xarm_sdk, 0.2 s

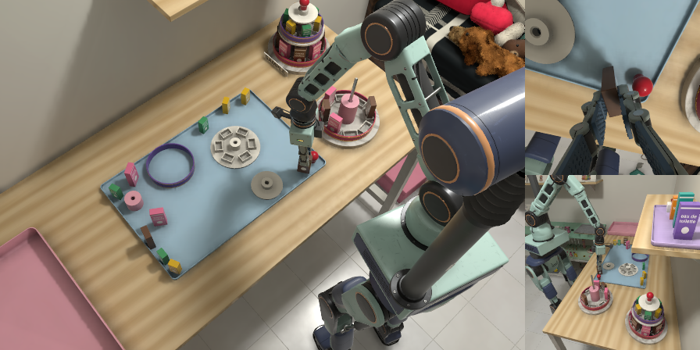R 412 111 90, -8 -9 -99, 77 -64 0, 18. Base. Camera -231 583 1374, 44 -22 -87, -43 -90 2
arm.set_servo_cartesian([412.3, 110.7, 89.7, 179.9, 6.9, 49.9])
arm.set_gripper_position(108)
base.move(0.0, 0.0, 0.0)

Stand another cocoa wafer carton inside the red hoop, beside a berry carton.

arm.set_servo_cartesian([410.7, 105.6, 119.7, 179.9, 6.9, 50.4])
arm.set_gripper_position(103)
